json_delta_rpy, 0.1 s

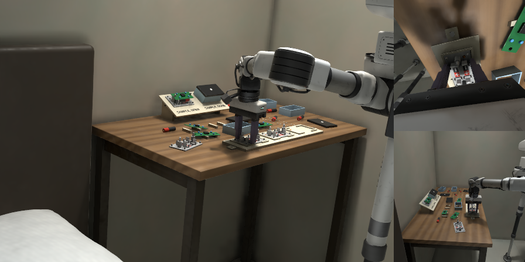R 604 122 28, -1 -6 -100, 100 1 -1, 49. Base. Camera -402 1391 480, 67 -70 -27, -70 -71 9

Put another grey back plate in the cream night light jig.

{"arm": {"grip": 0.53}}
